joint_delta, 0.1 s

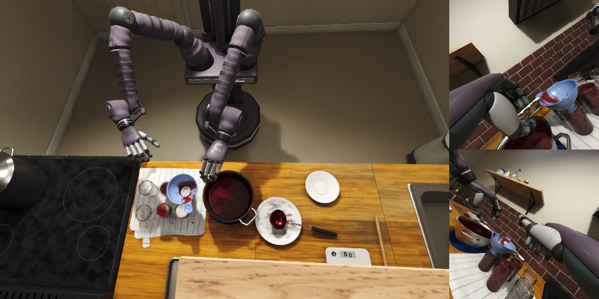R joints 25 30 11 99 -85 -39 38, 763 -260 185, 55 39 -74, 61 43 67, 0, tips 71 108 89, 22 80 119, 5 84 127, -13 77 120, -31 68 103. L joints -28 46 -14 82 -3 -16 -6, 837 -8 185, 58 -24 -78, -73 28 -63, 32, tips 15 -19 140, 21 -66 141, 4 -66 141, -12 -66 136, -27 -69 121. Torso joints 533. Camera 1077 125 1003, -39 -8 -92, -4 100 -7

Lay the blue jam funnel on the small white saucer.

R500500500500501500499501t500500500i500500500m500500500r500500500l500500499 L370545381459614575496501t500501500i500500500m500500500l500500500
